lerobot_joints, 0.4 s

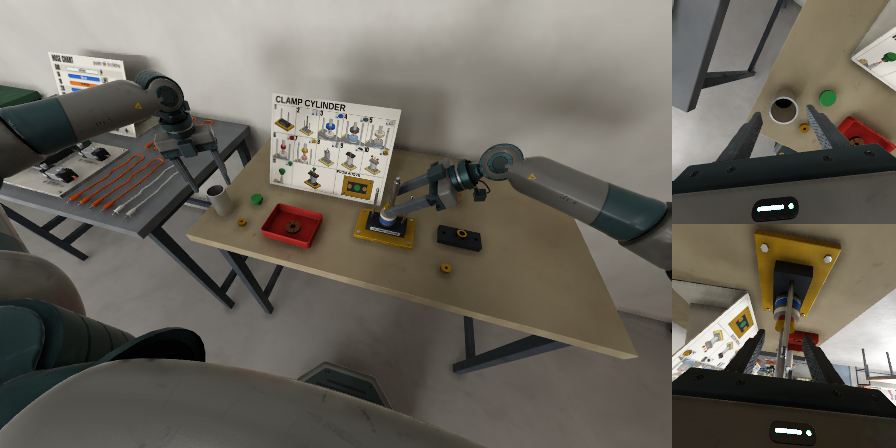R joints 75 39 -81 103 -76 50 -35, 601 -8 122, 1 74 -68, -100 1 0, 68. L joints 90 75 -89 100 -90 90 -117, 537 528 118, 0 -1 -100, 61 -79 1, 80. Torso joints 724. Base. Head 16 51. Camera 128 22 583, 60 17 -78, 27 -96 0
{"right_j1.pos": 75.0, "right_j2.pos": 39.1, "right_j3.pos": -80.9, "right_j4.pos": 103.1, "right_j5.pos": -76.5, "right_j6.pos": 50.4, "right_j7.pos": -35.2, "right_grip.pos": 53, "left_j1.pos": 89.5, "left_j2.pos": 74.7, "left_j3.pos": -89.4, "left_j4.pos": 100.3, "left_j5.pos": -89.9, "left_j6.pos": 89.9, "left_j7.pos": -116.9, "left_grip.pos": 63, "t1.pos": 724.1, "forward.pos": 0.0, "left.pos": 0.0, "turn_left.pos": 0.0, "pan.pos": 15.6, "tilt.pos": 51.1}

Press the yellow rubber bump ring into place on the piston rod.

{"right_j1.pos": 75.0, "right_j2.pos": 39.0, "right_j3.pos": -80.9, "right_j4.pos": 103.0, "right_j5.pos": -76.4, "right_j6.pos": 50.5, "right_j7.pos": -35.1, "right_grip.pos": 22, "left_j1.pos": 89.5, "left_j2.pos": 74.7, "left_j3.pos": -89.4, "left_j4.pos": 100.3, "left_j5.pos": -89.9, "left_j6.pos": 89.9, "left_j7.pos": -116.9, "left_grip.pos": 63, "t1.pos": 724.1, "forward.pos": 0.0, "left.pos": 0.0, "turn_left.pos": 0.0, "pan.pos": 15.6, "tilt.pos": 51.0}
